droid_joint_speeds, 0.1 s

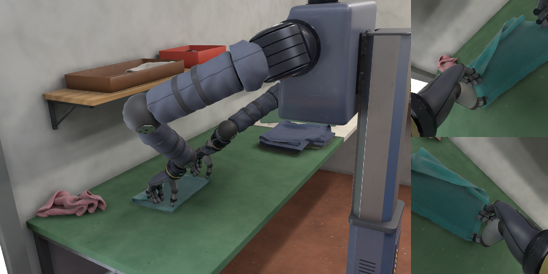R joints 46 35 -88 88 9 -53 81, 540 -141 28, 6 0 -100, 100 4 6, 37, tips 15 21 124, 21 73 125, 4 73 125, -13 74 121, -28 76 109. L joints 68 24 -121 88 13 -51 107, 529 89 28, 5 -1 -100, -99 10 -5, 37, tips 15 -20 124, 21 -73 126, 4 -73 125, -13 -73 121, -28 -75 110. Torso joints 848. Base. Camera -252 993 647, 53 -79 -32, -84 -54 -5

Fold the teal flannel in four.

[0.00, -0.01, 0.01, -0.03, 0.06, -0.02, -0.02, 0.61, 0.000, 0.000, 0.000, 0.000, 0.000, 0.000, 0.000, 0.000, 0.000, 0.000, 0.000, 0.000, 0.000, 0.000, 0.000, -0.03, -0.01, 0.01, -0.02, -0.02, 0.00, 0.01, 0.61, 0.000, 0.000, 0.000, 0.000, 0.000, 0.000, 0.000, 0.000, 0.000, 0.000, 0.000, 0.000, 0.000, 0.000, 0.000, 0.000, 0.000, 0.000, 0.00]
